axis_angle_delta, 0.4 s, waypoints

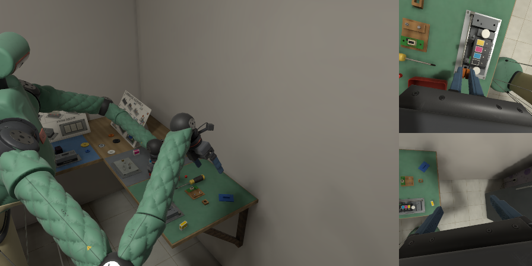R 723 -406 496, 47 -12 -87, 32 -90 30, 110. L 664 30 110, 6 -25 -97, -98 -22 -1, 15. Base. Camera 286 -1253 1177, 37 79 -49, 92 -40 4

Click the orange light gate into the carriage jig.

right position: 0.1 -0.1 -0.1; rotation: 0.95 -0.16 0.27 0.4
left position: -0.4 0.2 -4.6; rotation: 0.21 0.97 -0.10 0.3; gripper: 0.0
base: 0.0 0.0 0.0
